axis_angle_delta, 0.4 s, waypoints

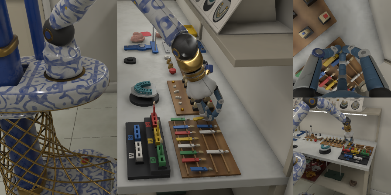R 562 -327 41, 40 -2 -92, 40 -90 19, 4, tips 0 -11 146, 7 4 145, -9 7 147. Base. Camera 285 -1126 596, 8 85 -52, 100 -8 0

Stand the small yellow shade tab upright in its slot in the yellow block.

position: -5.8 -1.0 4.4; rotation: 0.19 -0.85 0.50 28.0; gripper: 0.0; thumb: 0.0 0.2 -0.1; index: 0.1 0.0 -0.1; middle: 0.3 -0.3 -0.2
base: 0.0 0.0 0.0
